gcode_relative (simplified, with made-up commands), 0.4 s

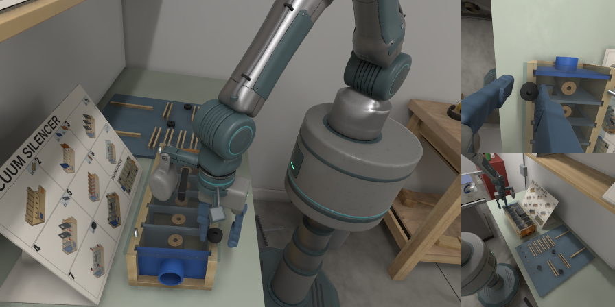R 381 416 128, 0 0 -100, 100 -9 0, 44. Base. Camera 353 820 621, 2 -81 -58, -98 -12 14

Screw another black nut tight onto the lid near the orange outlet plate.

G91 G1 X5.7 Y-6.2 Z46.8 A0.0 B0.0 C1.7 S44.2
